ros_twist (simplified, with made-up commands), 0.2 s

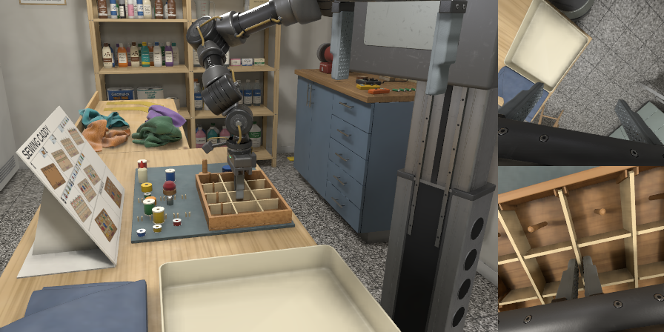R 295 -358 38, 0 0 -100, -40 -91 0, 10. L 538 245 446, 0 0 -100, 0 100 0, 110. Base. Camera 928 524 505, -57 -75 -34, -80 60 1

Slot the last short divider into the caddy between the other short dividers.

right_twist: {linear: {x: 0.000, y: 0.000, z: 0.000}, angular: {x: 0.00, y: 0.00, z: 0.00}}
right_gripper: {position: 0.014}
left_twist: {linear: {x: 0.000, y: 0.000, z: 0.000}, angular: {x: 0.00, y: 0.00, z: 0.00}}
left_gripper: {position: 0.110}
cmd_vel: {linear: {x: 0.000, y: 0.000}, angular: {z: 0.00}}
